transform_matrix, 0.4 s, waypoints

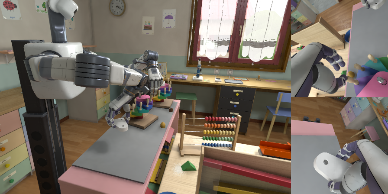R 374 -200 945, 1 0 -100, -85 -53 -1, 52, tips 15 12 124, 24 77 126, 6 80 126, -10 40 57, -21 40 52. L 523 75 1014, 2 0 -100, -25 97 0, 17, tips 15 -33 122, 24 -65 125, 6 -65 125, -10 -40 66, -21 -39 59. Base. Camera 513 -939 1322, -3 95 -32, 100 3 1
right matrix: 0.526 -0.851 0.009 0.374 -0.851 -0.526 0.005 -0.200 0.001 -0.010 -1.000 0.945; gripper: 0.052; thumb: 0.015 0.012 0.124; index: 0.024 0.077 0.126; middle: 0.006 0.080 0.126; ring: -0.010 0.040 0.057; little: -0.021 0.040 0.052
left matrix: -0.967 -0.253 0.016 0.523 -0.253 0.967 -0.001 0.075 -0.016 -0.005 -1.000 1.014; gripper: 0.017; thumb: 0.015 -0.033 0.122; index: 0.024 -0.065 0.125; middle: 0.006 -0.065 0.125; ring: -0.010 -0.040 0.066; little: -0.021 -0.039 0.059
base: 0.000 0.000 0.000

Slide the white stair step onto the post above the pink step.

right matrix: 0.212 -0.977 0.007 0.398 -0.977 -0.211 0.022 -0.106 -0.020 -0.011 -1.000 0.992; gripper: 0.037; thumb: 0.016 0.033 0.121; index: 0.023 0.067 0.124; middle: 0.006 0.069 0.123; ring: -0.010 0.042 0.056
left matrix: -0.968 -0.251 0.005 0.523 -0.251 0.968 -0.003 0.075 -0.004 -0.004 -1.000 1.011; gripper: 0.030; thumb: 0.015 -0.020 0.127; middle: 0.006 -0.065 0.124
